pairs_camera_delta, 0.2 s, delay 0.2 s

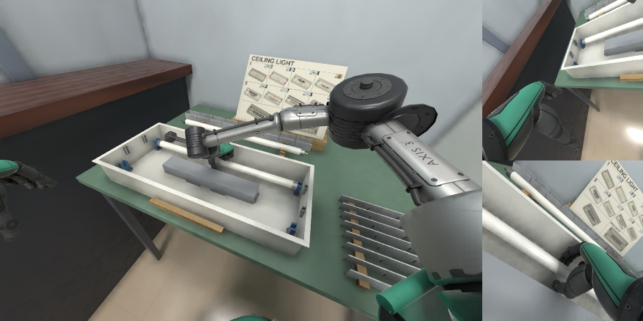R -83 9 600, 0 66 75, 36 -70 61, 34, tips 15 22 124, 24 71 125, 7 72 125, -10 41 65, -22 40 58. L -409 87 314, -6 76 65, 32 63 -71, 96, tips 15 12 123, 21 -106 124, 4 -106 125, -13 -107 122, -28 -104 102. Base. Head -19 31. Camera 436, 6 -76 -65

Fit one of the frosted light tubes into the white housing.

R: position x=+2 y=-12 z=-7 rotation rx=-0.1 ry=+0.0 rz=+0.0 grip=+5 thumb thumb_x=+0 thumb_y=-2 thumb_z=+1 index index_x=+0 index_y=+0 index_z=+0 middle middle_x=+1 middle_y=+7 middle_z=+0 ring ring_x=+0 ring_y=-1 ring_z=+0 little little_x=+1 little_y=-1 little_z=+1 | L: position x=+0 y=+0 z=+1 rotation rx=-0.1 ry=+0.0 rz=+0.0
